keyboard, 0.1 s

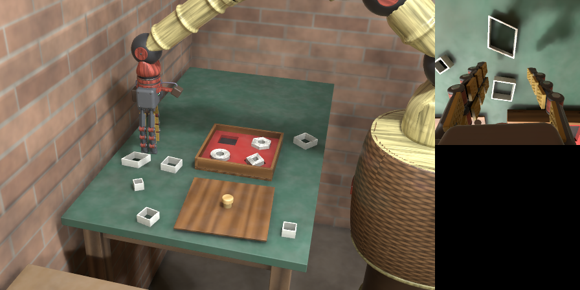R -170 722 1281, 2 100 1, 17 -1 98, 64. Base. Camera 1601, 1 50 87, 100 -2 0

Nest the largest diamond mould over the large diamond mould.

> a14 f3 e2
